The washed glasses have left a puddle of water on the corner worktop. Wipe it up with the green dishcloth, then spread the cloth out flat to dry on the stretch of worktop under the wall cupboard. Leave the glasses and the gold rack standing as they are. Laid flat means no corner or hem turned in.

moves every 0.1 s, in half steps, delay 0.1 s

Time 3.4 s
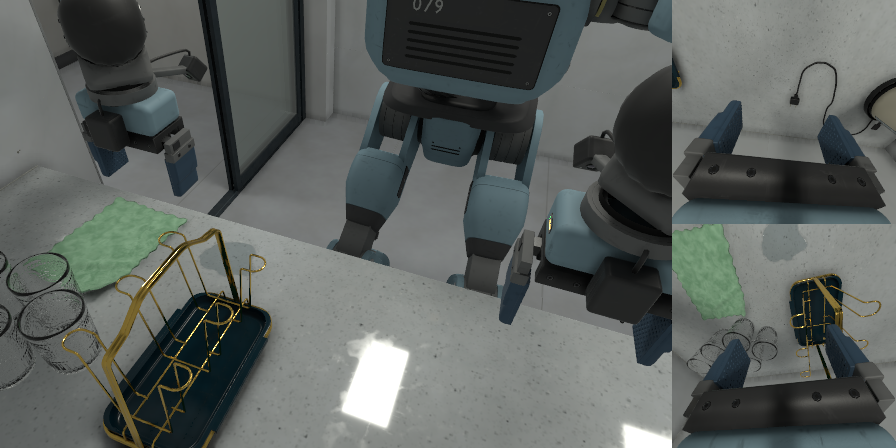C542 R449585370500600500593500464094e410550462 L555577310500600500593500464094e645544351

hold
R492500514
R478500535500502500500
R463500560
R451500580500504500500
R446500589500504500500
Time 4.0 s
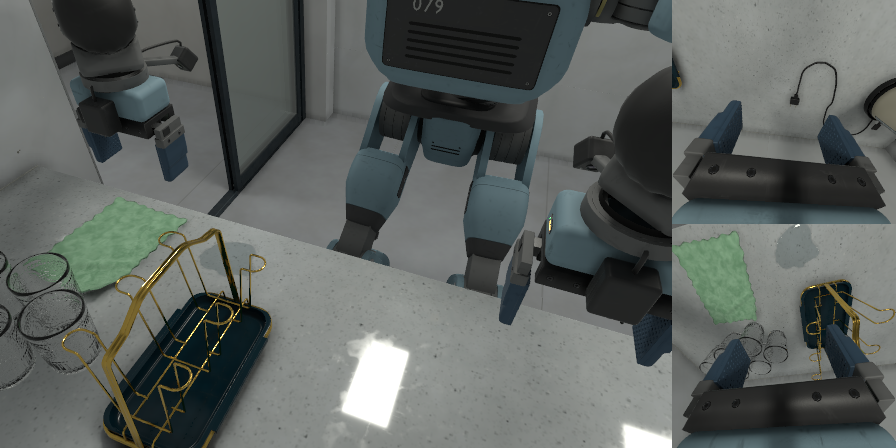C542 R441585383500600500592500462094e405551475 L555577310500600500593500464094e645544351

R444500590500504500500
R443500592500504500500
R443498592500504500500
R446508589502504501500
R448524585502504501500
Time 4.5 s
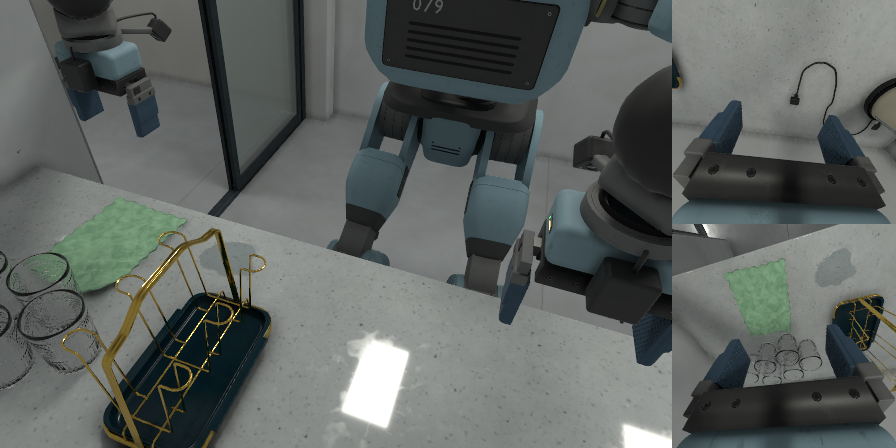C542 R427585405500600499591500459094e400551499 L555577310500600500593500464094e645544351

R456550569500504500500
R471578546
R485596525
R495604509e501508504
R499606502e500510492
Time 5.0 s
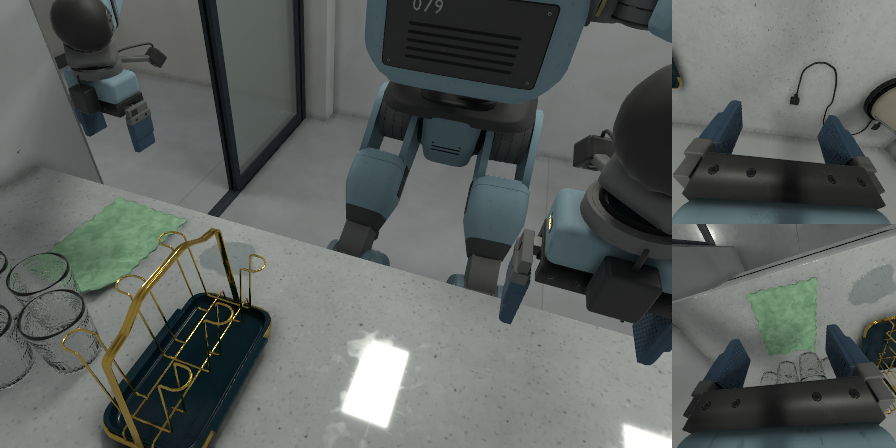C542 R419605419500600500590500457094e401554518 L555577310500600500593500464094e645544351

R501606498e500520485
R500606500e501524482
R500604500e501526480
R500592500
R500570500
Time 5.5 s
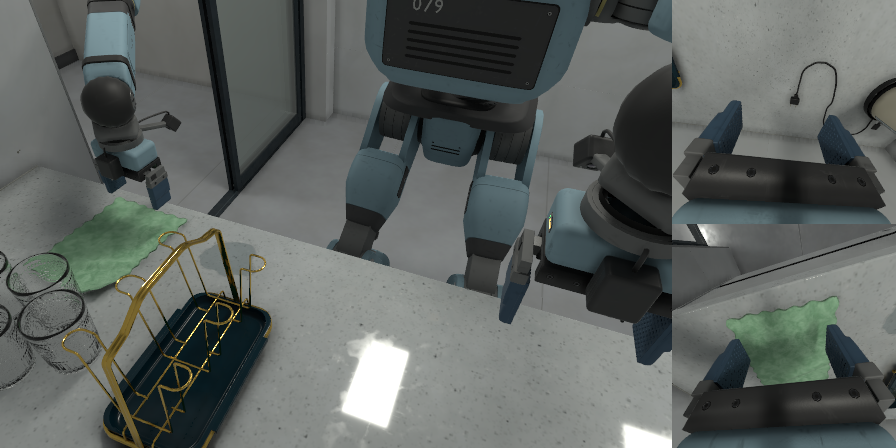C542 R419636419500600500590500457094e401560513 L555577310500600500593500464094e645544351

R500540500
R500516500
R500502500
hold
hold
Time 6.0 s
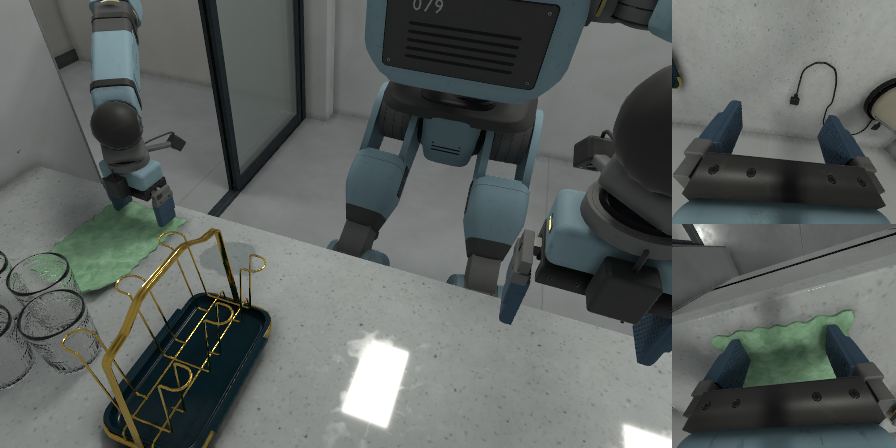C542 R419642419500600500590500457094e401562512 L555577310500600500593500464094e645544351

R500502500
R500506500
R500510500
R500512500
R500512500
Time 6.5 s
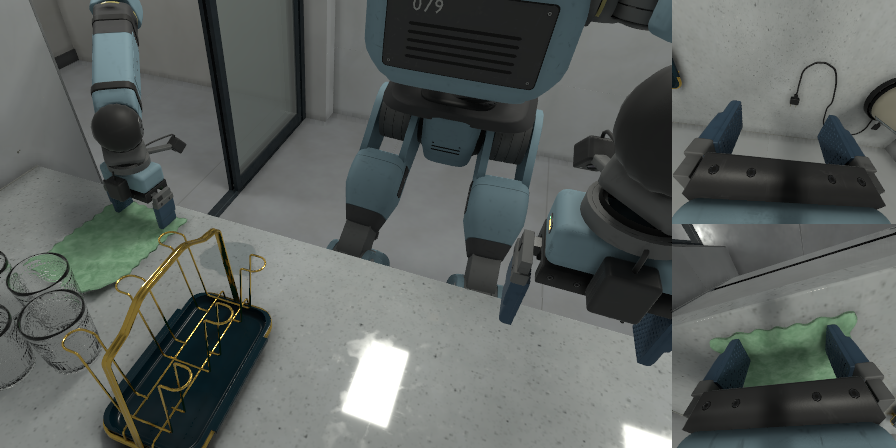C542 R419644419500600500590500457094e401562512 L555577310500600500593500464094e645544351

R500512500
R500500500
hold
hold
hold
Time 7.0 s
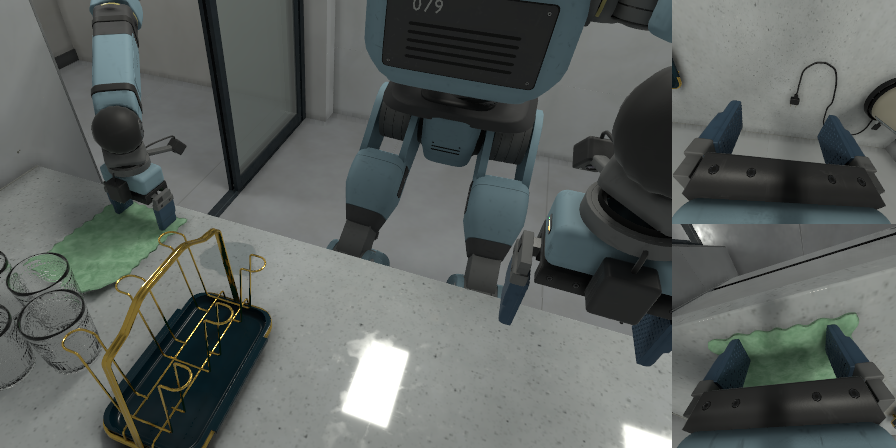C542 R419644419500600500590500457094e401562512 L555577310500600500593500464094e645544351

hold
hold
R504502499500502500500
R518506497502506501500
R531510492502510501500
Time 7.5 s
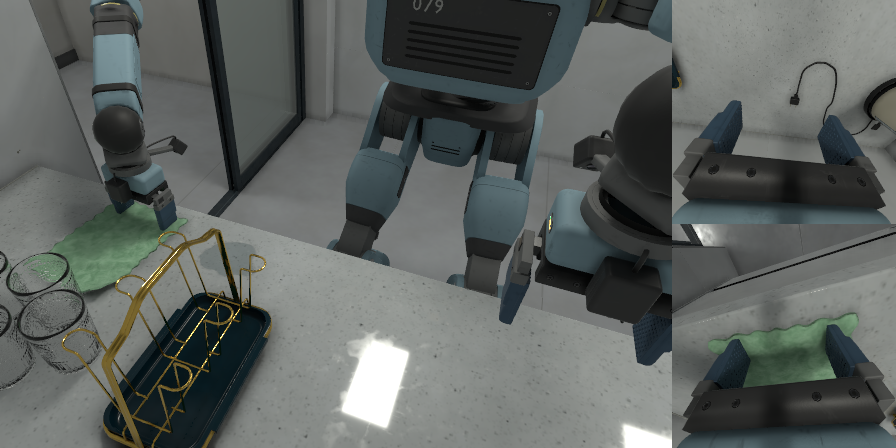C542 R420644419500600500589500455094e401563511 L555577310500600500593500464094e645544351

R545514487500514500500
R556512484501518498500
R561510483502520499500
R560510479500520500500
R558510477500522500500
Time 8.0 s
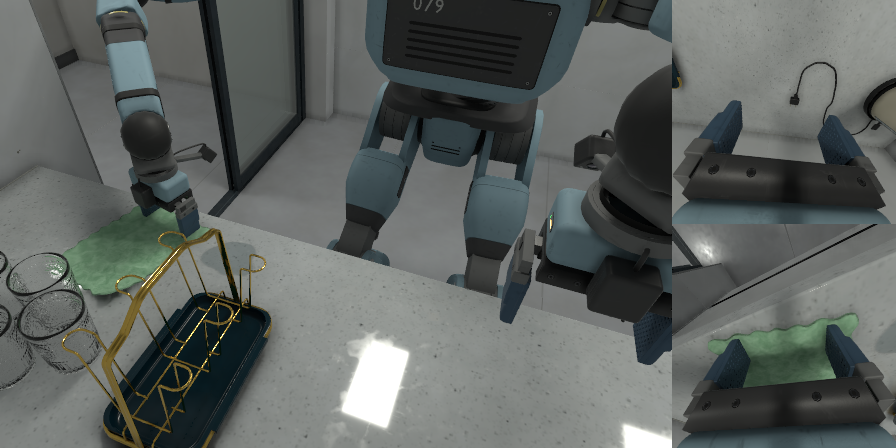C542 R434644414500600500580500440094e402566504 L555577310500600500593500464094e645544351

R557508472501526498500
R555508467501530498500
R551508466500532500500
R547508465500534500500
R543508466501536498500
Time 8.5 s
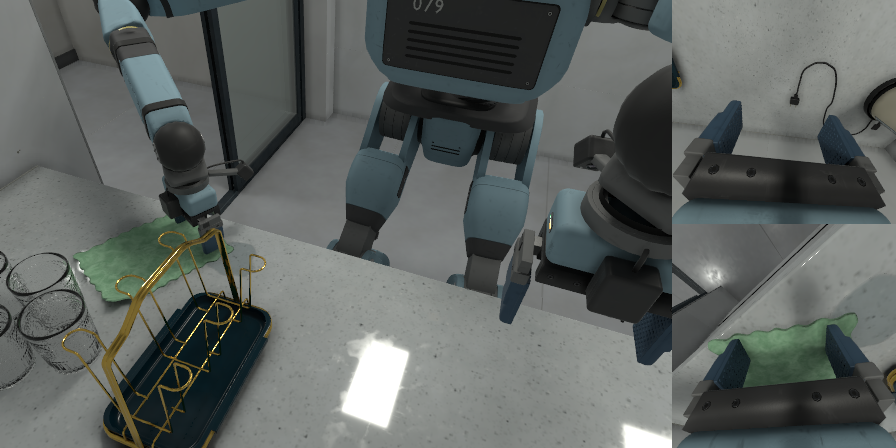C542 R449644406500600500560500420094e404571491 L555577310500600500593500464094e645544351

R538508467501536498500
R533508470500536500500
R531508471500536500500
R530510473499534498500
R530510475499534498500
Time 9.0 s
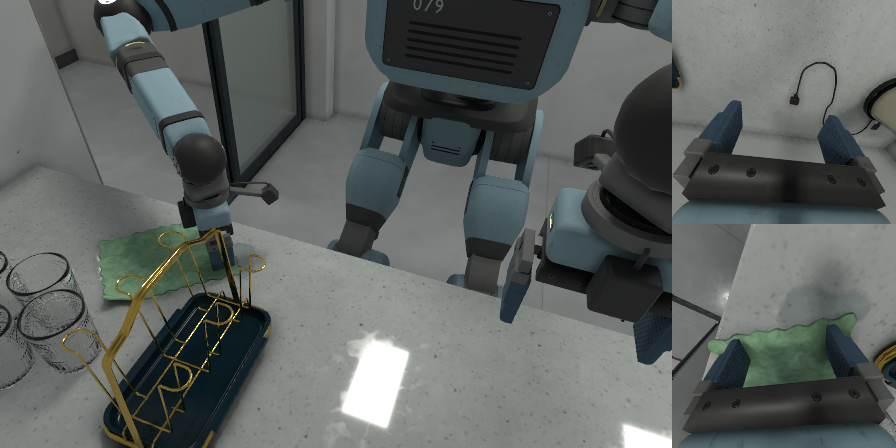C542 R458644398500600500530500405094e407576482 L555577310500600500593500464094e645544351

R527508476500536500500
R527508478500536500500
R528508481498536499500
R530508483498536499500
R531508484501536498500
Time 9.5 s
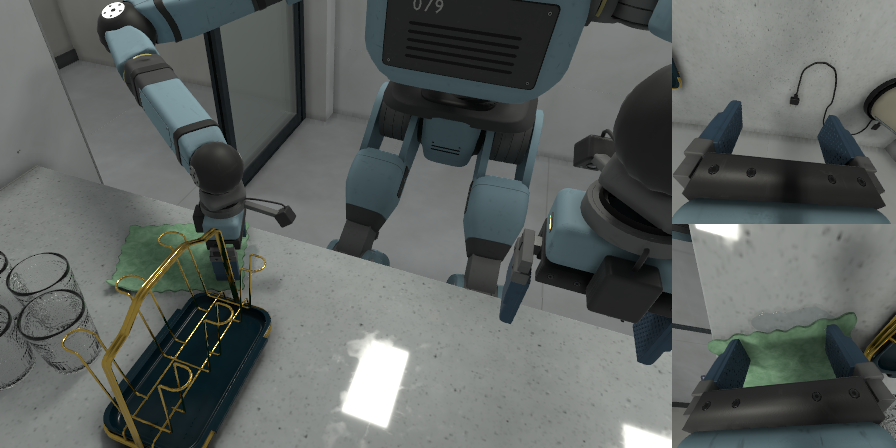C542 R465644393500600500497500400094e410579475 L555577310500600500593500464094e645544351

R534508482499534498500
R538508482498534499500
R545508481500532500500
R552510477498526499500
R556510476498516499500
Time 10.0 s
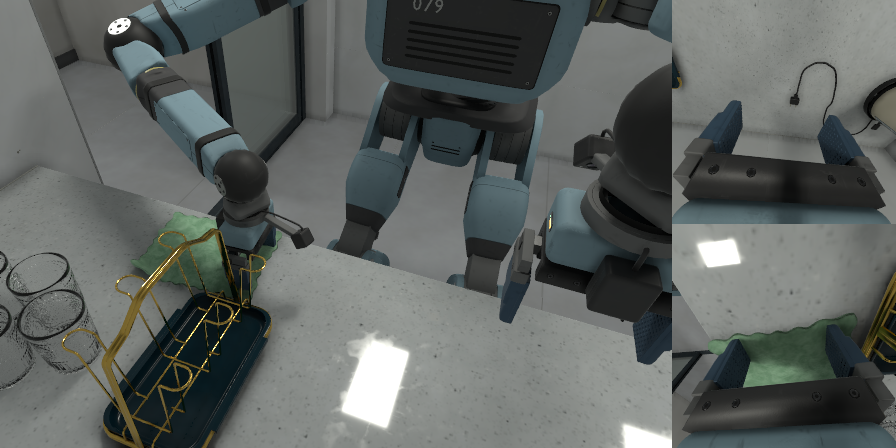C542 R476644388500600500467500406094e415584466 L555577310500600500593500464094e645544351

R558508477
R558508477
R558510477
R560508477
R560508477
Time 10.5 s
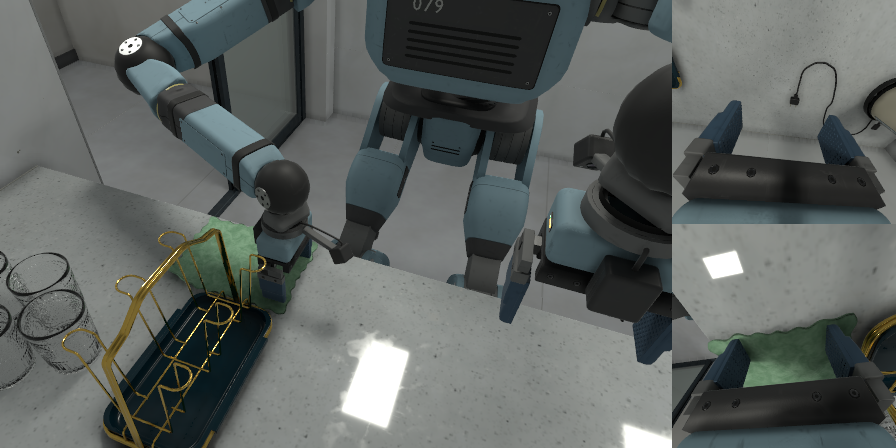C542 R492644382500600500465500406094e423588454 L555577311500600500593500464094e645544351

R560508477
R558508477
R558508477
R560508477
R558508477
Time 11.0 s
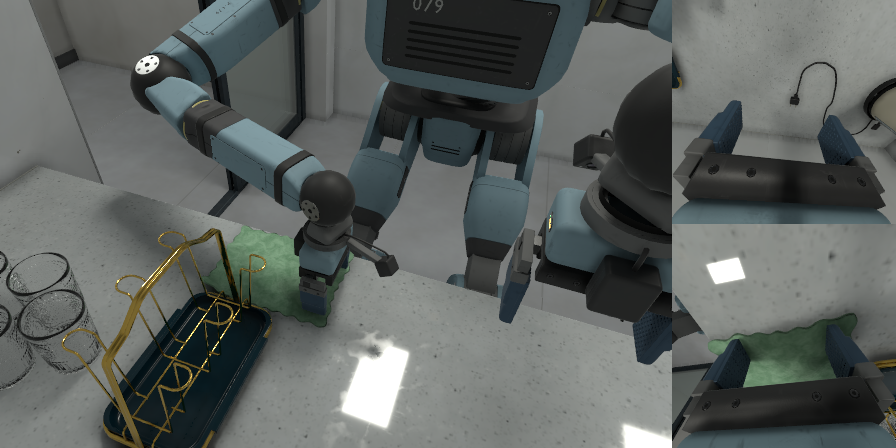C542 R507644376500600500465500406094e433590443 L555577310500600500593500464094e645544351

R559508475499500498500
R559508475
R556508478
R546508484
R534508489
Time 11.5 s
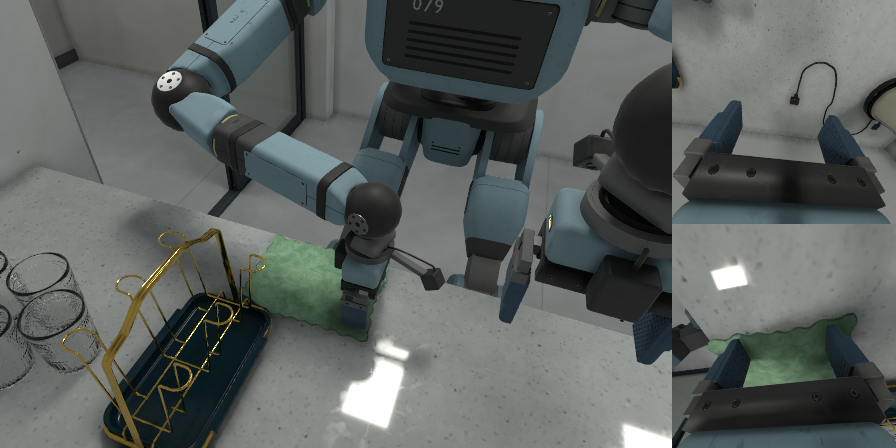C542 R522644370500600500465500406094e444592434 L555577310500600500593500464094e645544351

R519508493
R505508497500500500500
hold
hold
R507508496
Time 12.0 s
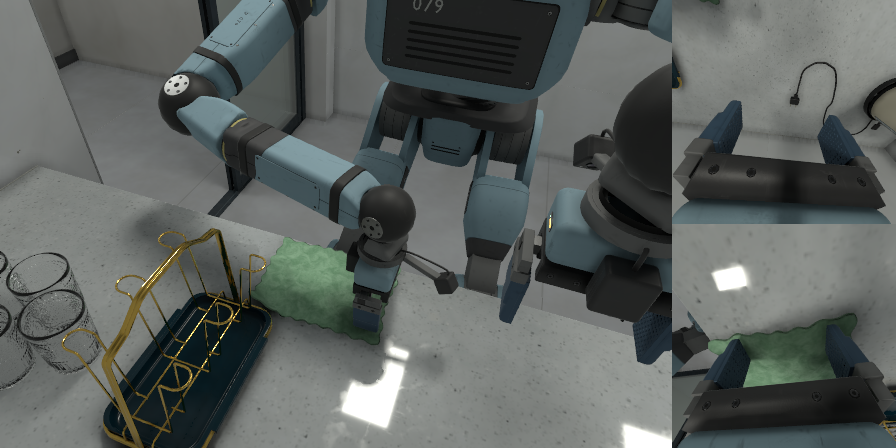C542 R524644369500600500465500406094e446592432 L555577310500600500593500464094e645544351

R525508490
R547508482
R566508471
R578508464
R582508458
